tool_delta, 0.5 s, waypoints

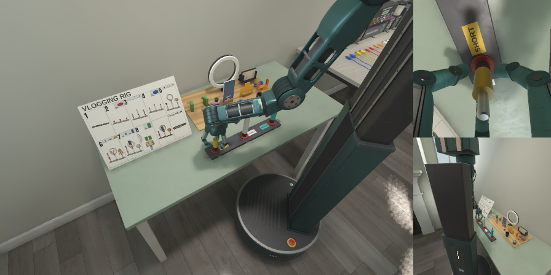R 41 778 642, 0 100 0, -27 0 -96, 39, tips 0 -28 152, 24 14 152, -24 14 152. Base. Camera 846, 0 76 65, 100 0 0

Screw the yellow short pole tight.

R500500500500500377478t500512500i491495500m511494500 B500500500
